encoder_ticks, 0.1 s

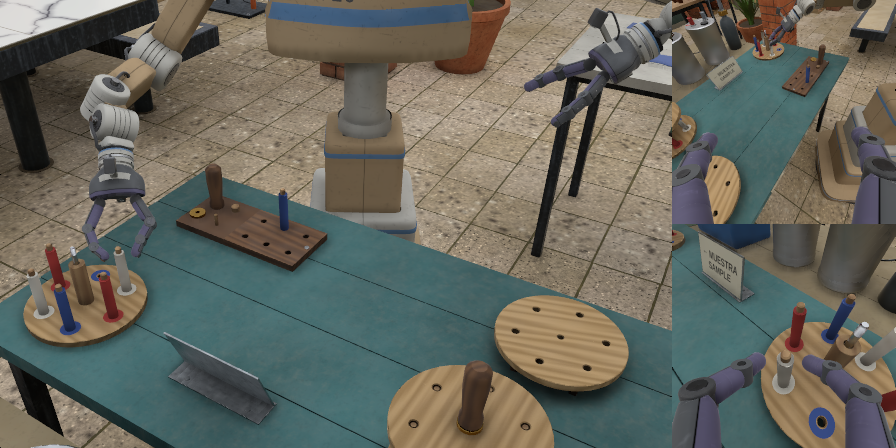R joints 13 34 3 81 -41 -26 127, 547 -418 91, 78 16 -60, 19 -98 0, 35, tips 0 -26 145, 0 26 146. L joints 78 58 -58 77 -83 39 118, 432 279 318, 8 -82 -56, -100 -6 -5, 126, tips 0 75 146, 0 -74 147. Torso joints 565. Base. Camera 1457 -38 776, -82 -2 -57, -2 100 0
2201,2434,2087,2970,1579,1748,3496,35,0,-26,145,0,26,146,2938,2712,1385,2925,1102,2494,3389,126,0,75,146,0,-74,147,565,0,0,2048

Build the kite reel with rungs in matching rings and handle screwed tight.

2210,2467,2104,3030,1491,1739,3564,35,0,-26,146,0,26,146,2937,2712,1385,2926,1102,2494,3389,126,0,75,146,0,-74,147,565,0,0,2048
